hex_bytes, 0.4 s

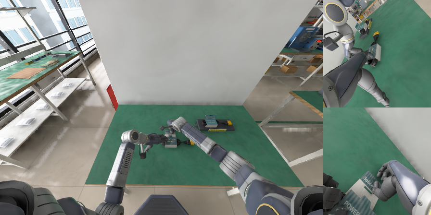R 69 716 465, 2 100 -5, -25 5 97, 4, tips 17 33 107, 18 61 108, 6 44 74, -10 40 66, -22 39 59. L -37 687 318, 4 100 3, -91 5 -41, 96, tips 14 28 116, 17 -123 111, 3 -131 112, -14 -111 112, -28 -104 103. Base. Camera 714, 0 71 71, 100 0 0

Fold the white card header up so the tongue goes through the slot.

7FE7FE827800800800F408008008008008008008008008008008008008008008008008008008008008000008008008008008007F3800800800800800800800800800800800800
